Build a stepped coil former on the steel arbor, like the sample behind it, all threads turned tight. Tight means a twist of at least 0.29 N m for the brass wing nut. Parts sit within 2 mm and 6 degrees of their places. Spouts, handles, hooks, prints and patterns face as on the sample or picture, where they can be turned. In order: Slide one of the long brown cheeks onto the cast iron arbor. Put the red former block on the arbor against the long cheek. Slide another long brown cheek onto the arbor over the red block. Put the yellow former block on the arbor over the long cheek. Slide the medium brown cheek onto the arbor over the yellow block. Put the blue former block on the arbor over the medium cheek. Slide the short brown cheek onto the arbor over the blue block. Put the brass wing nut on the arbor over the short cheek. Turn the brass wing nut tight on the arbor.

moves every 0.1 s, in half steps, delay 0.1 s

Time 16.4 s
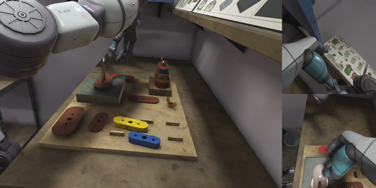C526 R478556449458586470530544585058t522519653i530597655m506596655e447518343 L481509481569493428434534433119t521513652i530370654m506370654e317533523

R507546522499472512500e522460538
R505544514501482506500e517470525
R503536505e513478505
R502520500502498500500e509486496
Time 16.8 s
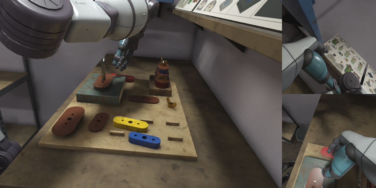C526 R479566452458582462511546588058t522519653i530597655m506596655e450511349 L481510481569493428434534433119t521513652i530370654m506370654e317533523

hold
hold
hold
R498508501
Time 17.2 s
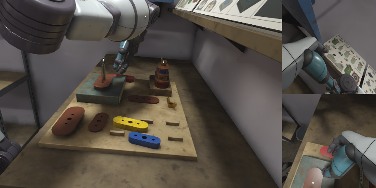C526 R479567452458583463511545588058t522519653i530597655m506596655e451510349 L481509481569493428434534433119t521513652i530370654m506370654e317533523

R495516503e502494499
R495518503e507488497
R500514502e507486497
R500512500500502500500
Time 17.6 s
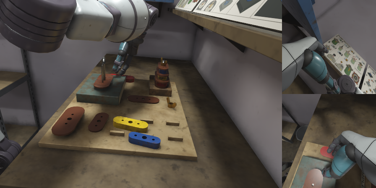C526 R479570453458583463511545588058t522519653i530597655m506596655e452508349 L481509481569493428434534433119t521513652i530370654m506370654e317533523

hold
Rm500501500
hold
hold
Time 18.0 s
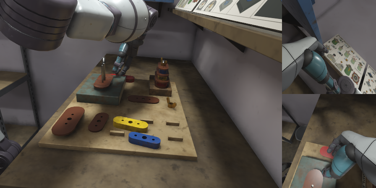C526 R479571453457583463511545588057t522519653i530597655m506596654e452508348 L481510481569493428434534433119t521513652i530370654m506370654e317533523

R500502500m500502500
hold
R505504497
R512504495
R522504493
R529504490m500503501
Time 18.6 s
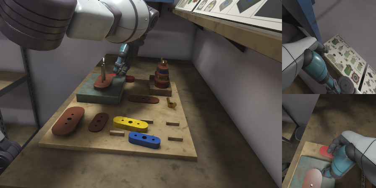C526 R480571452457583463511545589057t522519653i530597655m506595654e452508349 L481509481569493428434534433119t521513652i530370654m506370654e317533523

R533504489
R534504487
R529504488m499504502
R525504489m498504502
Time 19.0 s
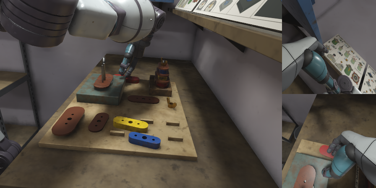C526 R487571450457583464511545589057t522519653i530597655m507596654e453507350 L481509481569493428434534433119t521513652i530370654m506370654e317533523

R516506493
Rm498504501
R503506497
Rm498505501
R502500500500500500500
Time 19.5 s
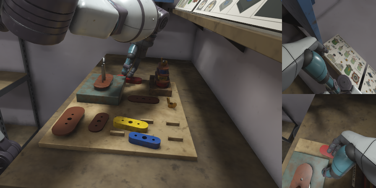C526 R488571450457583464511545589057t522519653i530597655m506596654e453506350 L481509481569493428434534433119t521513652i530370654m506370654e317533523

R502492499500500498500m498506501e505490495
R504484499501500496500e511480486
R506482501507498489500m500503500e515476473
R504488507514496485500m501497499e509490463
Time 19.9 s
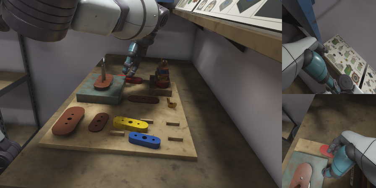C526 R489568450462586466512541590060t522519653i530597655m505601655e455503347 L481510481569493428434534433119t521513652i530370654m506370654e317533523

R506492508519496480500e500504455
R508496510524494477500m501497500
R510498511524494475500
R508500510524494475500
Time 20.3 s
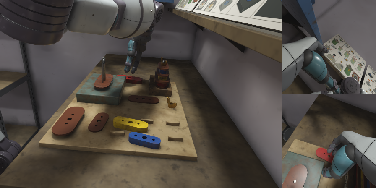C526 R492568453477595478514526596058t522519653i530597655m506597655e454505338 L481509481569493428434534433119t521513652i530370654m506370654e317533524

R508502510524494475500
R508506510524494475500
R506514508522494478500
R505522505519496482500
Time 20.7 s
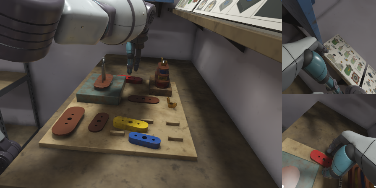C526 R494569455494600493513507599058t522519653i530597655m506597655e451511330 L481509481569493428434534433119t521513652i530370654m506370654e317533524

R503526503513496489500
R502530500506498493500
R502518500
hold
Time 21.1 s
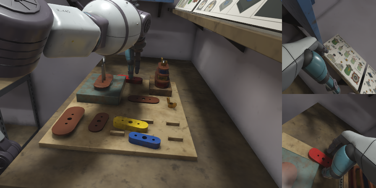C526 R495574456500600499511501599058t522519653i530597655m506597655e448515328 L481509481569493428434534433119t521513652i530370654m506370654e317533523

hold
R498500500
hold
hold
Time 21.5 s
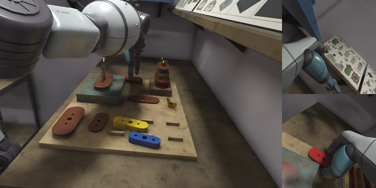C526 R495574456501600499511501599058t522519653i530597655m506597655e448515327 L481509481569493428434534433119t521513652i530370654m506370654e317533523

R501500502502504500500t500501500i500499500m500499500
R503500503502510500500t500505499i499496499m500497499
R505504503500514500500t500501500i500498500m500498500
R505506505500514500500t500503500i500497500m500498500e500500502
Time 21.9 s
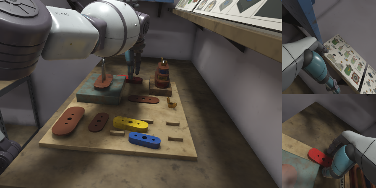C526 R495575457500600500517500598053t522522653i530594654m506595654e447516327 L481509481569493428434534433119t521513652i530370654m506370654e317533523

R503516505500510500500t500499500i500501500m500501500
R502526500t499500500i500499500m500498500
R500530500t500503500i500496500m500495500
R500524500t500504500
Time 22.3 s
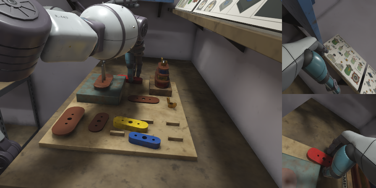C526 R496579457500600500522500598050t521522653i530592655m506593655e447517328 L481510481569493428434534433119t521513652i530370654m506370654e317533523

R500514500t500504500i500495500m500495500
Rt500503500i500495500m500495500
Rt500503500m500495500
Rt500499500i500495500m500499500
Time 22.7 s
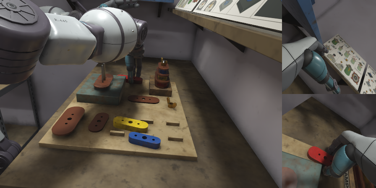C526 R496580457500600500522500598043t522525653i530589655m506587655e446518329 L481509481569493428434534433119t521513652i530370654m506370654e317533523

Ri500494500m500501500
Ri500494500
R499502496i500493499
R499500496i500492499
R500490498t500508499i500493498m500497499
R502480500t502523495i500487496m500492497
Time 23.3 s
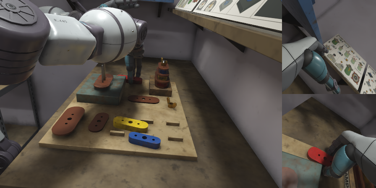C526 R496580457500600500522500598043t521523653i530584655m506588655e446518328 L481510481569493428434534433119t521513652i530370654m506370654e317533523

R502472500t504537490i500479493m500488496
R498470500t504538489i499476492m501489496
R498472500i499475492m501488496
R500478500t504537489
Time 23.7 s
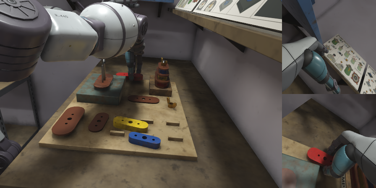C526 R496575457500600500522500598038t521526653i530584655m506586654e447515327 L481509481569493428434534433119t521513652i530370654m506370654e317533523

R502488500
hold
hold
hold
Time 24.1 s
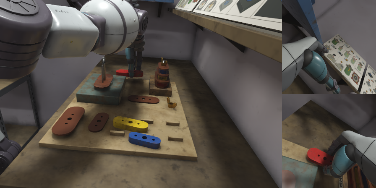C526 R496572457500600500522500598038t521526653i530584655m506585654e448515327 L481510481569493428434534433119t521513652i530370654m506370654e317533523

R499488498500504500500
R495476495500508502500
R491468488501516502500
R486470482502524500500e497498469
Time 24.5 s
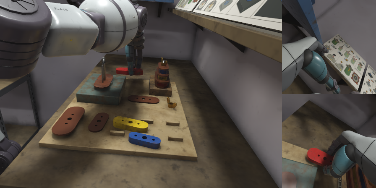C526 R495568456499600500528500596038t521526653i530584655m506585654e448514325 L481509481569493428434534433119t521513652i530370654m506370654e317533524

R481468475502530500500
R480464473501534502500
R478464472501536502500
R480462473501536502500t505537489
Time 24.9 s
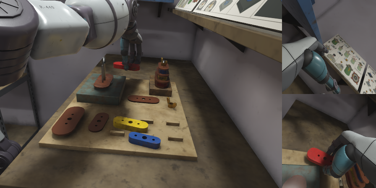C526 R491561451499600501550500587038t521526653i530584655m506585654e446516318 L481510481569493428434534433119t521513652i530370654m506370654e317533524

R480462473501536502500
R480464473500538502500
R480462473500538502500
R480462473500536502500e494506490
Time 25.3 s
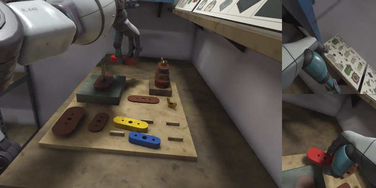C526 R487553445498600503571499570038t521526653i530584655m506585654e443519314 L481509481569493428434534433119t521513652i530370654m506370654e317533524

R478464472500536502500e494504492
R478464472500536502500e495506497
R478466472500536502500e494508501
R476472470500536502500e493512503
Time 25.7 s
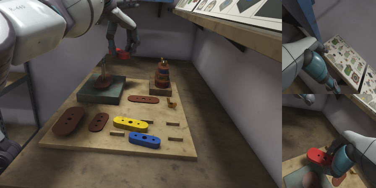C526 R482546439497600505587500549038t521526653i530584655m506585654e441521312 L481510481569493428434534433119t521513652i530370654m506370654e317533524

R477476468500536502500e493512503
R473482467500536502500
R471488464500536502500
R469492464500536502500t506537489
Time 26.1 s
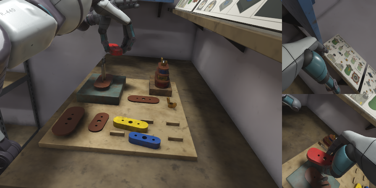C526 R477541432498600507597500524038t521526653i530584655m506585654e438524312 L481509481569493428434534433119t521513652i530370654m506370654e317533523

R470498462500536502500
R470500462499536504500
R471502464497532503500e486516505
R474504469498526501500e491512504
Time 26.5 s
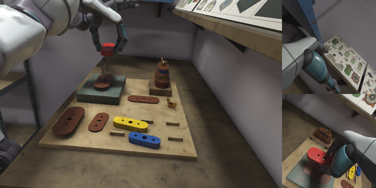C526 R471541424498600508600502499038t523526653i530584655m506585654e434529313 L481509481569493428434534433119t521513652i530370654m506370654e317533524

R486514482498516501500e492510500
R493524494
R500516500
hold
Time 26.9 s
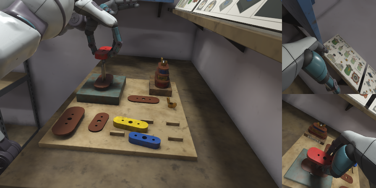C526 R469544421498600507600502492038t523526653i530584655m506585654e433531312 L481509481569493428434534433119t521513652i530370654m506370654e317533523

R500500502500500500500
hold
hold
R500502498500498500500
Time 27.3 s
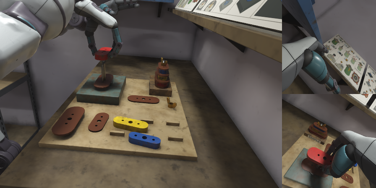C526 R469544421498600507600502491038t523526653i530584655m506585654e433531312 L481509481569493428434534433119t521513652i530370654m506370654e317533523

R500502498500496500500t503538488m500489497
R499504498500496500500
R498504500500496500500
R500508500
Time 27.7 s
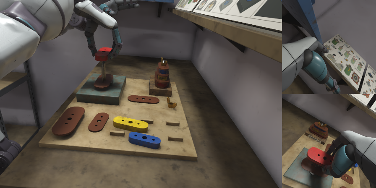C526 R469545421498600507600502494038t522527653i530584655m506585654e432531311 L481510481569493428434534433119t521513652i530370654m506370654e317533523

R500512500
hold
hold
hold
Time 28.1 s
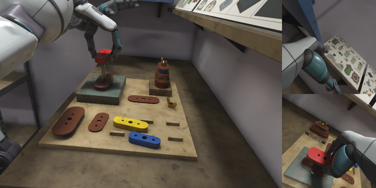C526 R469546421498600507600502495038t521527653i530584655m506585654e432531311 L481510481569493428434534433119t521513652i530370654m506370654e317533523

hold
R500512500
R500522500
R500530500
R500530500
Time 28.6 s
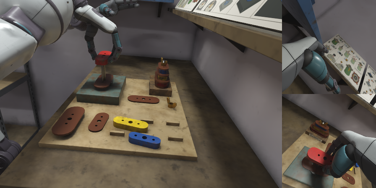C526 R469549421498600507600502494038t521527653i530584655m506585654e430533310 L481510481569493428434534433119t521513652i530370654m506370654e317533523

R500534500e490506489
R500540500e490506489
R500542500
R500544500
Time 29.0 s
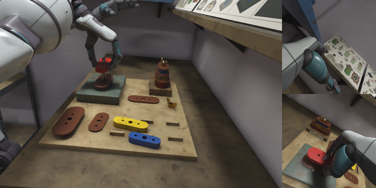C526 R469557421498600507600502494038t521527653i530584655m506585654e428535308 L481510481569493428434534433119t521513652i530370654m506370654e317533523

R500544500
R500544500t503529493i499481495m500491497
R500536500t501510498i500493498m500497499
R500524500500500500500t500499500i501500500m500501500
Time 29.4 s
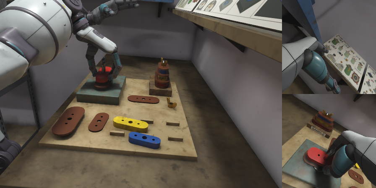C526 R469566421498600507600503495038t521526653i530584655m506585654e424537307 L481510481569493428434534433119t521513652i530370654m506370654e317533523

R500512500i501500500
Rt500501500
Rt500508499i499496499m500499500
Rt501515498i499491498m500497500
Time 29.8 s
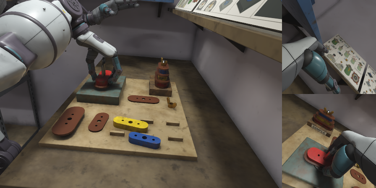C526 R469568421498600507600502494040t521525653i530585655m506586654e424538307 L481510481569493428434534433119t521513652i530370654m506370654e317533523

hold
Rt500504500i500498500m500499500
R500502500t500498500i501501500m500501500
Rt500498500i501501500
R500500498t500498500i500502500m500502500
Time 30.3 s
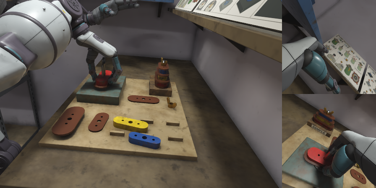C526 R469568421498600507600502495042t521523653i531586655m505586653e424538307 L481510481569493428434534433119t521513652i530370654m506370654e317533523

R497490493t500498500i500502500e506492493
R493480484m500502501e506488485
R488478456498500500500t500496500i500504500m500505501e495488460
R478488429t500494500i500510500m500509501e479490433
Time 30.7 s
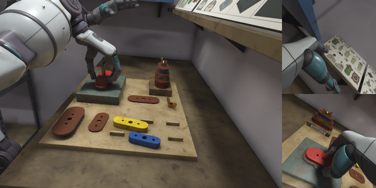C526 R468565419498600507600502494047t521521653i531588655m505588654e424536303 L481509481569493428434534433119t521513652i530370654m506370654e317533523

R471496405496500499500t500491500i499513500m500512500e465488412
R467498396497500497500t500491500i499512500m500511500e457482402
R466500391495502497500t500495500e452476398
R468502392t500499500e448472397
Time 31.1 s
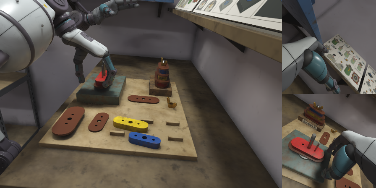C526 R462564399500600505600500494070t521511653i530602655m505602654e415533283 L481509481569493428434534433119t521513652i530370654m506370654e317533524

R469508394494500499500t500501500e444468398
R469518396494500499500m500501500e437466401
R471526405e436466413
R476534420496502499500e441472429
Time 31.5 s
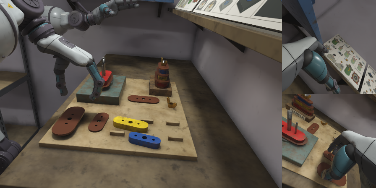C526 R456566377502600501600498494072t521512653i530604655m505603654e402525262 L481509481569493428434534433119t521513652i530370654m506370654e317533524

R485536451
R495532478
R497524495
R500508500
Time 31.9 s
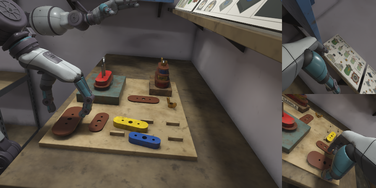C526 R453573367502600500600498493072t521512653i530604655m505604654e396524256 L481509481569493428434534433119t521513652i530370654m506370654e317533523

hold
hold
R500508498500498500500t500502500m500499500
R502514499
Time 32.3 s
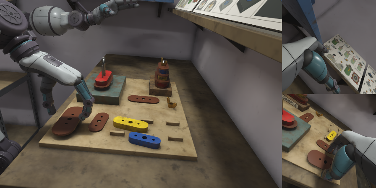C526 R453574367502600500600498494071t521512653i530604655m505604654e396524256 L481509481569493428434534433119t521513652i530370654m506370654e317533523

R502520499500498500500t501510500i500495500m500497500
R502522499500498500500t500502500i500498499
R502522499t500503500i500496499m500495500
R500516500t500503500i500495500m500495500
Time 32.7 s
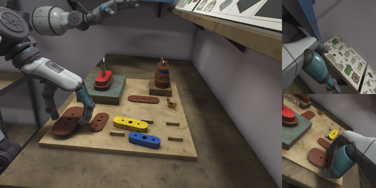C526 R453579367502600500600498495063t522517653i530600654m505600654e394525256 L481510481569493428434534433119t521513652i530370654m506370654e317533523

R500508500i500495500m500495500
Rt500504500i500495500m500495500
Rt500499500i500495500m500495500
Rt500513498i500492499m500497499
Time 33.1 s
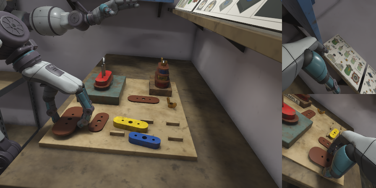C526 R453580367502600500600498495056t522519654i530595655m505595655e394525256 L481509481569493428434534433119t521513652i530370654m506370654e317533523

Rt502528494i500485497m501493498
Rt503539490i500479495m501490497
R500498500t503535491
R500494500i499477495m500487497
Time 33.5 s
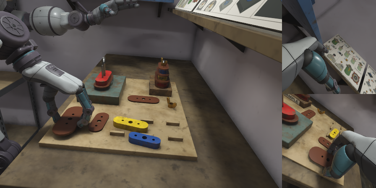C526 R453580367502600500600498495052t522522653i530594654m506595654e394525256 L481510481569493428434534433119t521513652i530370654m506370654e317533523

R500486500t502532493i499479496m500488497
R500478500t502529494i500481497m500489498e511490498
R500472500t502525495i500484497m500491498
R500470500t502522496i500486497m500492498
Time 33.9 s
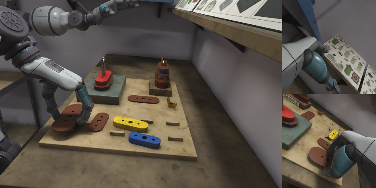C526 R453575367503600500600497495052t522522653i530594655m506594654e395523256 L481509481569493428434534433119t521513652i530370654m506370654e317533523

R500474500t501518497i500488498m500493498
R500480500t501517498i500489499m500494499
R500488500
Rt501520497i499488498m500493499
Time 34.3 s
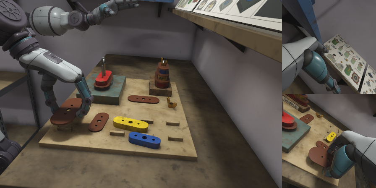C526 R453571367502600500600498495053t522521653i530594655m505594655e396523256 L481510481569493428434534433119t521513652i530370654m506370654e317533523

hold
hold
R501488504t501518497i500489498m501494498
R503472513t501517497i500490498
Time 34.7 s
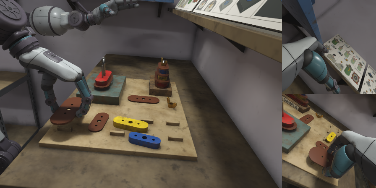C526 R453570367502600500600498495053t522521653i529594655m506594655e397523256 L481510481569493428434534433119t521513652i530370654m506370654e317533523

R508456535e542506532
R513446557t501519497i500489498e559512553
R520434572t502523496i500487498m500493499e573516573
R522428581502500500500t502525495i500485497m500492498e579516584
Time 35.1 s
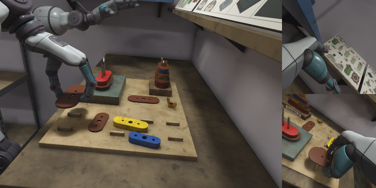C526 R456559377503600500600497495053t522521653i530594654m506594654e407525266 L481509481569493428434534433119t521513652i530370654m506370654e317533523

R521428585e581514593
R523432588e579510599
R526444592500498500500t502523496i500486498e574506606
R526462599e565506608
